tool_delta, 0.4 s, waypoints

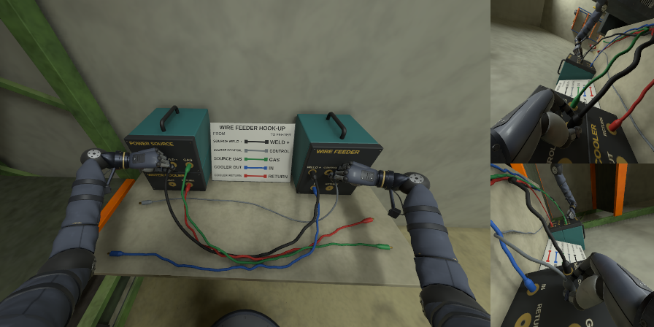R 353 478 449, -35 66 67, -90 -43 -4, 6, tips 15 31 124, 16 59 125, 7 45 63, -10 43 56, -22 42 51. L -306 457 477, 39 78 49, -91 42 4, 9, tips 15 -30 124, 16 -62 125, 6 -45 62, -10 -43 56, -22 -41 51. Base. Head 0 42. Camera 636, 0 67 74, 100 0 0

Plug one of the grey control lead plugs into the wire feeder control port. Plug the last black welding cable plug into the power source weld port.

R516499482502509503494t504533486i506469485m500499501r500500500l500500500 L499500500500500500491t502471488i506530485m500500500r500500500l500500500 B500500500
